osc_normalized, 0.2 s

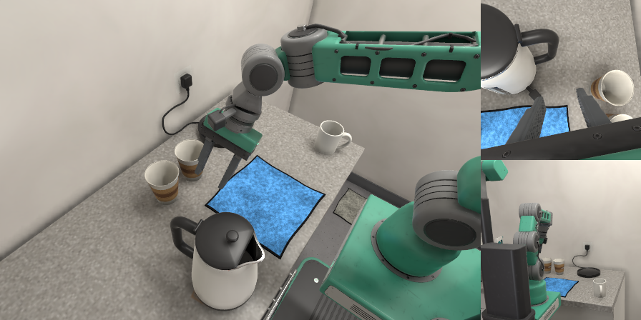R 499 192 208, 17 34 -93, 96 15 23, 51. Camera 233 492 702, 36 -57 -74, -81 -59 5

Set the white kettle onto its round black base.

[0.035, 0.175, -0.043, 0.160, 0.154, 0.004, 0.13]
